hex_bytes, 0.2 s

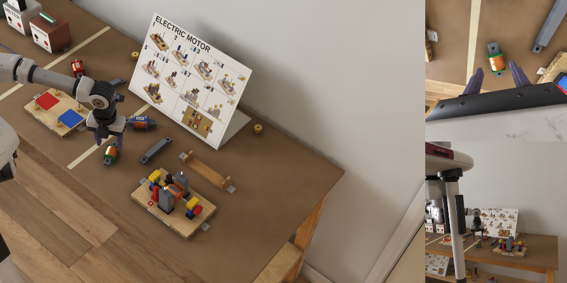R -256 1406 1130, 1 100 1, 98 0 -19, 58. Base. Camera 2277, 4 77 63, 100 -5 0

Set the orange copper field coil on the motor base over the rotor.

7F1804909800800800795800800800
